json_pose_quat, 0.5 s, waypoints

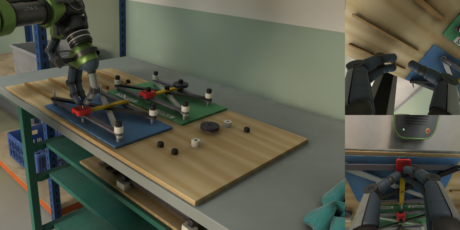R 338 -183 84, -1 6 -100, -13 99 6, 4, tips 0 -11 144, 12 10 146, -12 10 146. L 439 87 107, 0 0 -100, 41 -91 0, 21, tips 0 20 129, 12 -19 131, -12 -19 131. Base. Camera -161 -1029 429, 65 66 -37, 72 -69 4
{"right": {"position": [0.338, -0.183, 0.084], "rotation": [0.004, 0.065, -0.997, -0.032], "gripper": 0.004, "thumb": [0.000, -0.011, 0.144], "index": [0.012, 0.010, 0.146], "middle": [-0.012, 0.010, 0.146]}, "left": {"position": [0.439, 0.087, 0.107], "rotation": [0.002, 0.977, 0.212, 0.002], "gripper": 0.021, "thumb": [0.000, 0.020, 0.129], "index": [0.012, -0.019, 0.131], "middle": [-0.012, -0.019, 0.131]}, "base": [0.000, 0.000, 0.000]}

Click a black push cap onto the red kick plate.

{"right": {"position": [0.339, -0.182, 0.082], "gripper": 0.000, "thumb": [0.000, 0.000, 0.139], "index": [0.012, 0.000, 0.142], "middle": [-0.012, 0.000, 0.142]}, "left": {"rotation": [0.002, 0.977, 0.211, 0.003]}}
